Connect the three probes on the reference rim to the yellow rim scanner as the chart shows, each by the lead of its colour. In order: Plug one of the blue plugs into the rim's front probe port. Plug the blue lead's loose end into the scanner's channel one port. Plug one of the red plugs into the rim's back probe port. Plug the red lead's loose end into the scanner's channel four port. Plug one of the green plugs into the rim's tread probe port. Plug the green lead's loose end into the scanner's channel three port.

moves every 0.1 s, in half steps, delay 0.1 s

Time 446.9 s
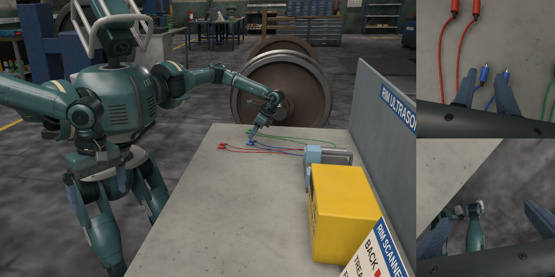C523 R433614423501600501430501429110e361537430 L543650610456588517537500593028e505582638

L496528503500506500500
L496532503500506500500
L499530502
L500524500
L500516500
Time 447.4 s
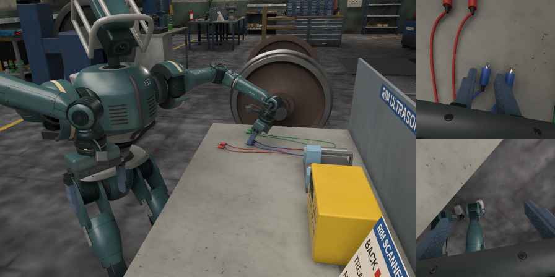C523 R433614423501600501430501429110e361537430 L542657611457588519541500591028e506582637

L500510500
hold
hold
L500500500501500498473
hold
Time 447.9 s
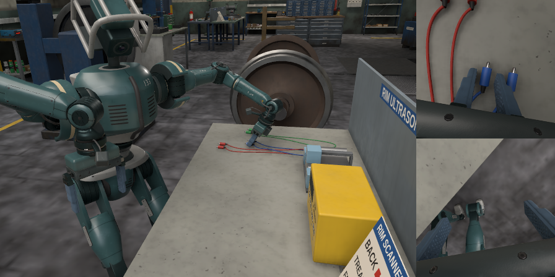C523 R433614423501600501430501429110e361537430 L542660611457588519540500591028e507582637

hold
hold
hold
hold
L502484492
L502468483500504500500
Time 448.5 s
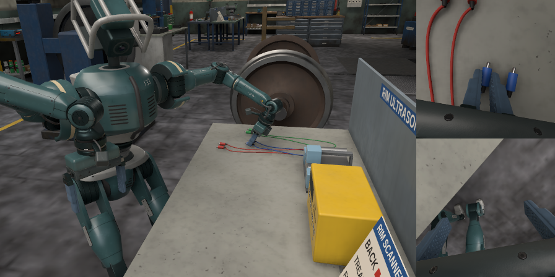C523 R433614423501600501430501429110e361537430 L542660611458588519540500591013e507582637

L505466469500514500500
L508470456500524500500
L509478455500532500500
L507484458500536500500
L506488463499536502500
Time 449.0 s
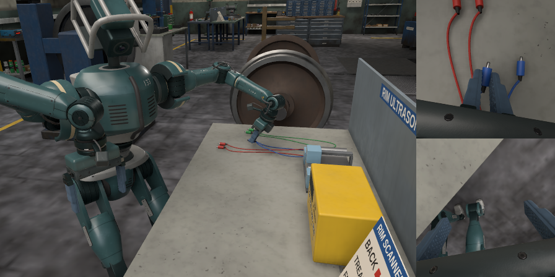C523 R433614423501600501430501429110e361537430 L544652602462589526555499583013e510581634

L506492463499536502500
L506494463500536500500
L508494464500536500500
L508494464500536500500
L506494463500536500500
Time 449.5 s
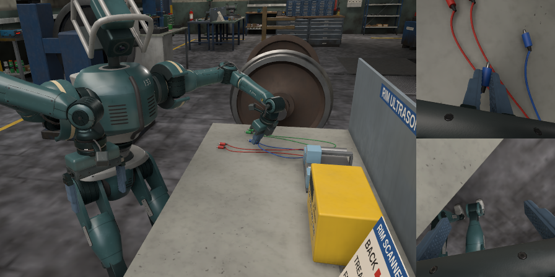C523 R433614423501600501430501429110e361537430 L546649591473589538581500559013e517580628

L506496463500536500500
L507496461500536500500
L509496462500536500500
L508498464499536502500
Re500500500 L508498464500536500500e519492474
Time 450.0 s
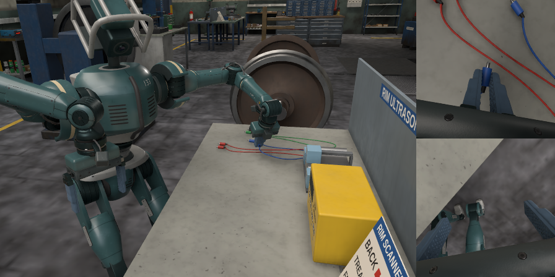C523 R433614423501600501430501429110e361537430 L548648581488588545596499527013e523580621

L507498461498536499500
L507496461498538499500
L506500463500536500500
L508500464500536500500
L509500462500536500500
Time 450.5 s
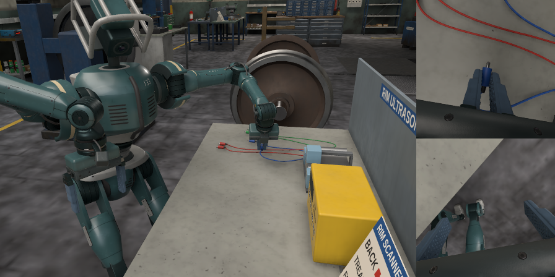C523 R433614423501600501430501429110e361537430 L550647570504588546600499492013e528579614

L509500462499536502500
L508500464500536500500
L508500464500536500500
L509500462500536500500
L509500462500536500500
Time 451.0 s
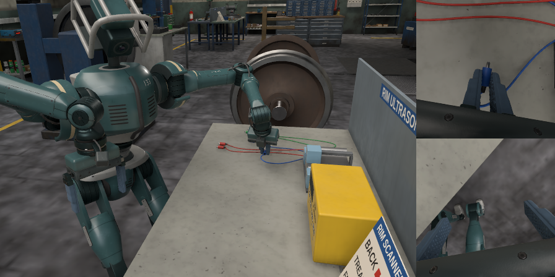C523 R433614423501600501430501429110e361537430 L552647560520588542591500458013e532578608

L509502462500538500500
L510502465500536500500
L510502465500536500500e506492480
L511502463499536502500
L511500463499536502500
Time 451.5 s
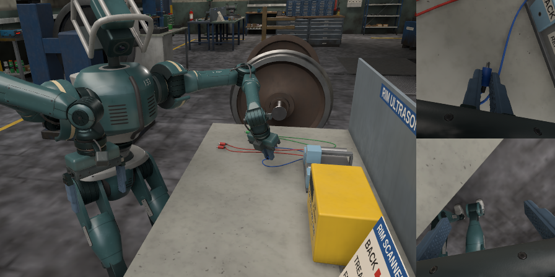C523 R433614423501600501430501429110e361537430 L555648549534588533571500429013e534577603

L511502463498536499500
L511502463498536499500
L511502463500538500500
L511504463500536500500
L511504463500536500500
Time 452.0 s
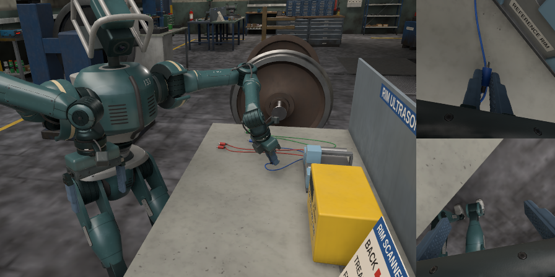C523 R433614423501600501430501429110e361537430 L558648539543588519541500409013e535577600

L513504464500536500500
L512504465500536500500
L514506466500536500500
L514506465500536500500
L516506461500536500500
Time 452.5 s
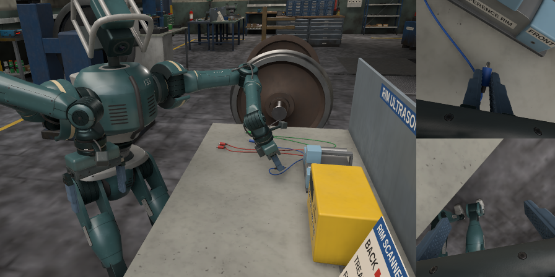C523 R433614423501600501430501429110e361537430 L562649529547588504508500400013e536577598

L521508457499532502500e505496482
L524510459499526502500e507496474
L524512468498516499500e506500476
L521512477498508499500e505504478
L516506488e503500486
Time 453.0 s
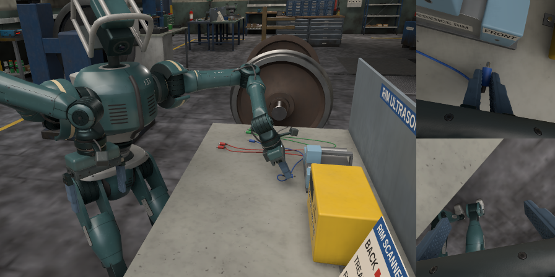C523 R433614423501600501430501429110e361537430 L568652518546588491481500402013e537577593

L507502495500500500500e502502492
L503502499e501500494
hold
hold
hold
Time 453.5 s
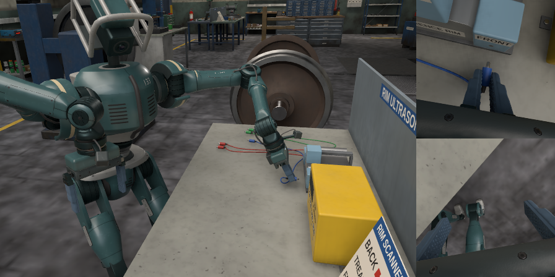C523 R433614423501600501430501429110e361537430 L570653517546588491480500402013e538577591

L507498499
L516498500
L519498499501502503500
L517498498
L514498496500500500500
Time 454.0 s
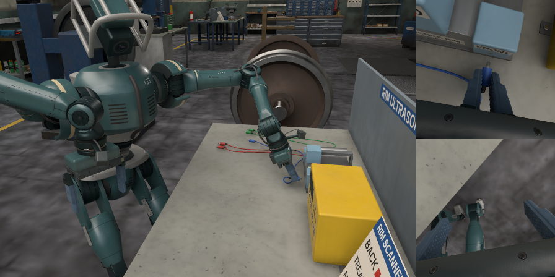C523 R433614423501600501430501429110e361537430 L573653516545589491479500402013e538577591

L513500498
L513500498
L513500498499500497500
L513500498
L517500498499500497500
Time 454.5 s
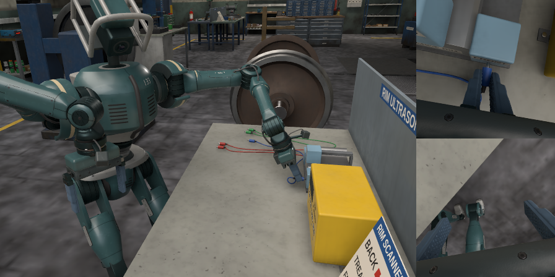C523 R433614423501600501430501429110e361537430 L576653516546588490479500402013e538577590

L522498498
L522496496
L527496496498500495500
L531496496498500492500
L527496496
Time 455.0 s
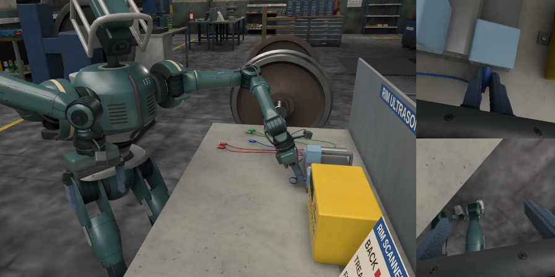C523 R432614423501600501430501429110e361537430 L578653515545589490479500402013e538577589

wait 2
L517496498498498495500
L510498499
L503498499499500497500
L499498502500500500500
L497500501
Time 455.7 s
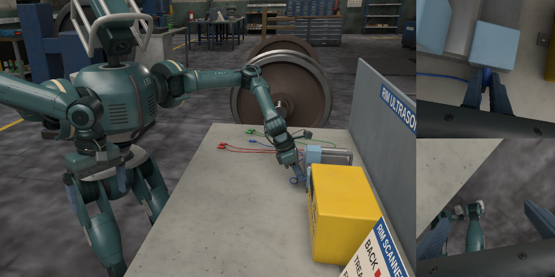C523 R433614423501600501430501429110e361537430 L578653515545589490479500402013e538577589

hold
L496500500
hold
hold
L500500500500500500500
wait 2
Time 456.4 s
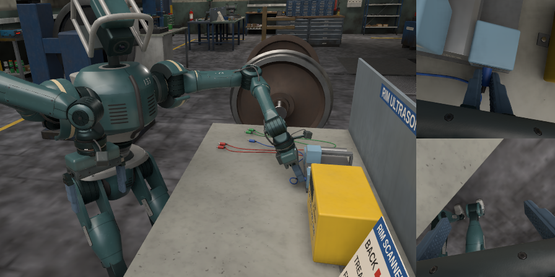C523 R433614423501600501430501429110e361537430 L578653515546588490480500402013e538577589

hold
L500500500500500500514
hold
hold
hold
L495496504
